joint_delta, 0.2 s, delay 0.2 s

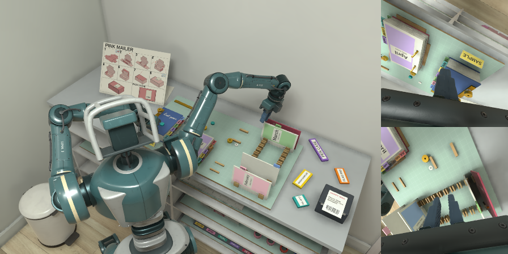R joints 146 40 83 70 -139 -90 59, 118 -688 200, 8 19 -98, 25 -95 -17, 16. L joints 118 -10 -100 91 -71 52 -130, 332 -222 147, 9 -41 -91, 76 62 -20, 0. Torso joints 266. Base. Camera -722 157 1233, 64 -34 -69, -47 -88 1

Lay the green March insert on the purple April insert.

R478562485410520563380500 L500500500500500500499500 B500500500
